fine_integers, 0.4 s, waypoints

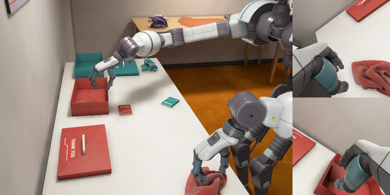R 932 -277 163, 15 -3 -99, 98 -14 15, 41, tips 21 27 153, 30 88 155, 6 89 155. L 715 471 167, -25 3 -97, -96 14 25, 41, tips 22 -27 153, 29 -89 155, 6 -89 154. Base. Camera 1150 1022 789, -30 -83 -47, -94 33 2
93244,-27740,16283,22754,19808,1384,4098,2084,2710,15316,2991,8846,15453,569,8851,15466,71502,47076,16704,19385,-22396,-2821,4110,2183,-2709,15349,2945,-8854,15492,595,-8864,15438,0,0,0

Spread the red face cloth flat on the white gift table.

83821,-14655,16900,22662,20876,696,4109,2102,2746,15319,2987,8809,15449,572,8848,15462,71517,47052,16651,19383,-22396,-2827,4082,2161,-2661,15345,2948,-8849,15495,592,-8859,15442,-3,1,-4
